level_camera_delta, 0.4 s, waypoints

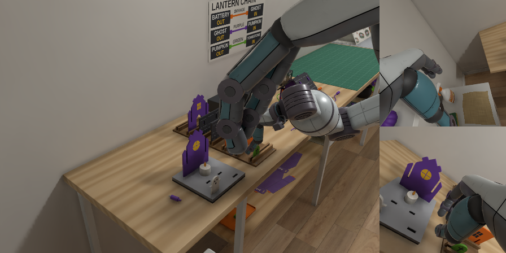R 167 557 900, -14 98 13, -75 -19 63, 18, tips 21 38 153, 30 77 154, 6 77 154. L 113 143 240, 0 100 0, 94 0 -34, 119, tips 21 14 152, 30 -130 154, 6 -130 154. Base. Camera 667, -1 47 88, 100 2 0

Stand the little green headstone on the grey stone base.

R552519560502499503501t500499500i500501500m500500500 L500500500500500500500 B500500500
